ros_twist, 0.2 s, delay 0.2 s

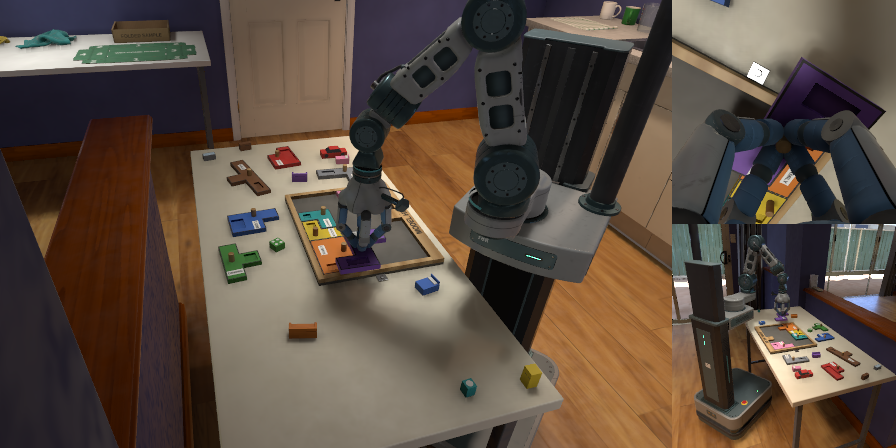R 314 -240 104, 1 0 -100, 59 -81 1, 7, tips 0 -14 157, 13 0 157, 0 12 157, -13 0 158. Base. Camera 1063 204 729, -68 -47 -56, -58 81 3

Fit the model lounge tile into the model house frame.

twist: {linear: {x: -0.167, y: -0.020, z: -0.083}, angular: {x: 0.00, y: 0.00, z: 0.00}}
gripper: {position: 0.000}
thumb: {thumb_x: 0.000, thumb_y: 0.000, thumb_z: 0.000}
index: {index_x: 0.000, index_y: 0.000, index_z: 0.000}
middle: {middle_x: 0.000, middle_y: 0.000, middle_z: 0.000}
ring: {ring_x: 0.000, ring_y: 0.000, ring_z: 0.000}
cmd_vel: {linear: {x: 0.000, y: 0.000}, angular: {z: 0.00}}
